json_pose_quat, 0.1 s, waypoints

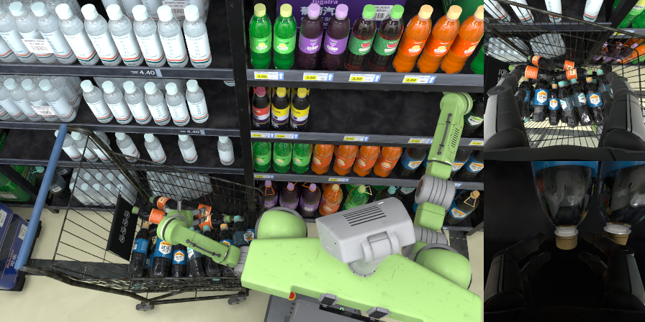R 930 -209 1276, 99 16 0, -16 99 1, 57, tips 18 -36 146, 18 37 147, -18 32 146, -18 -32 146. L 208 585 953, 53 16 -83, 20 -98 -6, 126, tips 18 74 147, 18 -74 147, -18 -74 147, -18 74 147. Base. Camera -257 151 2432, 44 17 -88, 27 -96 -5
{"right": {"position": [0.930, -0.209, 1.276], "rotation": [0.706, -0.055, 0.704, 0.059], "gripper": 0.057, "thumb": [0.018, -0.036, 0.146], "index": [0.018, 0.037, 0.147], "middle": [-0.018, 0.032, 0.146], "ring": [-0.018, -0.032, 0.146]}, "left": {"position": [0.208, 0.585, 0.953], "rotation": [0.058, -0.954, -0.090, -0.282], "gripper": 0.126, "thumb": [0.018, 0.074, 0.147], "index": [0.018, -0.074, 0.147], "middle": [-0.018, -0.074, 0.147], "ring": [-0.018, 0.074, 0.147]}, "base": [0.000, 0.000, 0.000]}

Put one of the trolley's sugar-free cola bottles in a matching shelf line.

{"right": {"position": [0.919, -0.210, 1.273], "rotation": [0.704, -0.059, 0.705, 0.061], "gripper": 0.059, "thumb": [0.018, -0.037, 0.147], "index": [0.018, 0.038, 0.147], "middle": [-0.018, 0.037, 0.146], "ring": [-0.018, -0.037, 0.146]}, "left": {"rotation": [0.055, -0.951, -0.095, -0.287]}, "base": [0.000, 0.000, 0.001]}
